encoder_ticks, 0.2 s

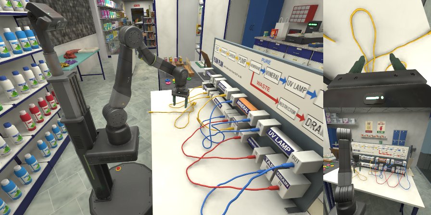R joints -29 29 94 0 58 151, 474 157 89, -1 -1 -100, -85 52 0, 74. Torso joints 387. Base. Camera 305 -789 635, 4 86 -51, 100 -7 -5
1715,2374,3116,2045,2709,3767,74,387,0,0,2048

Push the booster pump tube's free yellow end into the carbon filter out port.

1733,2407,3127,2048,2658,3872,70,387,0,0,2048
